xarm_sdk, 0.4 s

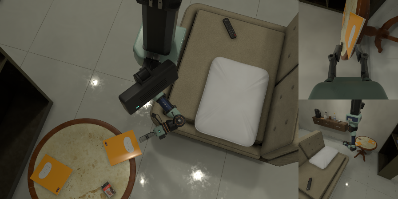R 262 -1 596, 66 -74 -16, -30 -6 -95, 42. Base. Camera 575 135 2245, -32 -9 -94, -29 96 0
arm.set_servo_cartesian([262.0, -0.5, 595.8, -99.6, -15.4, -135.6])
arm.set_gripper_position(373)
base.move(0.0, 0.0, 0.0)

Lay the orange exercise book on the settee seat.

arm.set_servo_cartesian([261.1, -0.5, 572.7, -92.7, -1.0, -141.4])
